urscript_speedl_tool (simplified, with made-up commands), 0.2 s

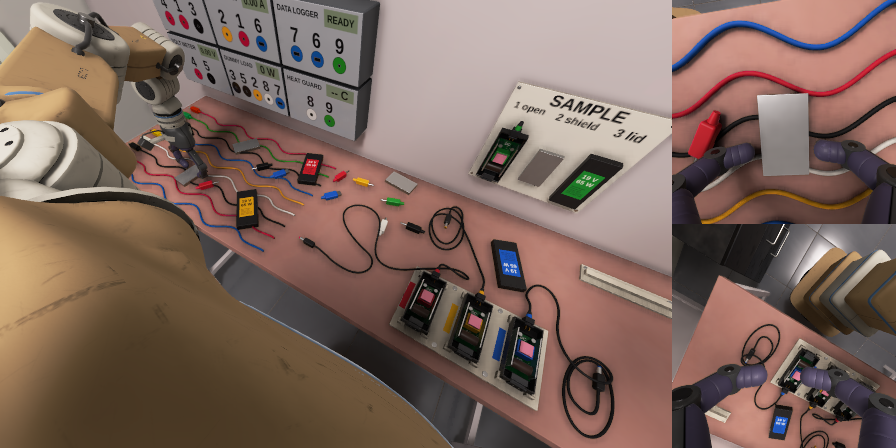R 359 319 -27, 0 100 0, -100 0 4, 27, tips 0 -22 130, 0 21 130. L -397 519 552, -6 99 -9, -80 0 61, 50, tips 0 34 130, 0 -33 131. Base. Head 42 54. Camera 525, 0 81 59, 100 0 0

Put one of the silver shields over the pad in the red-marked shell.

right: speedl(in_tool([-0.001, -0.002, 0.001, 0.00, 0.00, 0.00]), a=5)
right: rq_move(201)
right: set_thumb([0.000, 0.000, 0.000])
right: set_index([0.000, 0.000, 0.000])
left: speedl(in_tool([-0.002, 0.004, 0.016, 0.00, 0.00, 0.00]), a=5)
left: rq_move(154)
left: set_thumb([0.000, 0.000, 0.000])
left: set_index([0.000, 0.000, 0.000])
set_base([0.000, 0.000, 0.00])
set_head([0.00, 0.00])
